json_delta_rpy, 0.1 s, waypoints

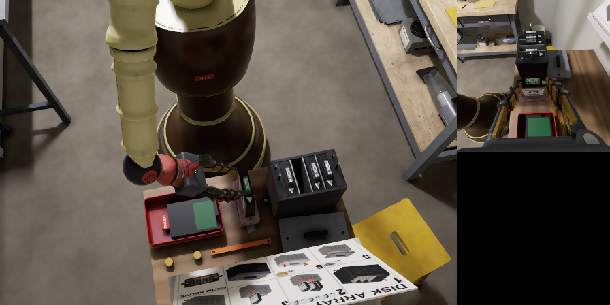R 575 28 218, -4 70 -71, 100 5 0, 58. Base. Camera 978 -26 1260, -42 5 -90, 15 99 -2

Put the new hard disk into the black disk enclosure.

{"arm": {"position": {"x": -4.1, "y": 24.4, "z": 6.7}, "rotation": {"roll": 0.9, "pitch": 0.3, "yaw": -0.3}}, "base": {"forward": 0.0, "left": -0.7, "turn_left": 0.0}}
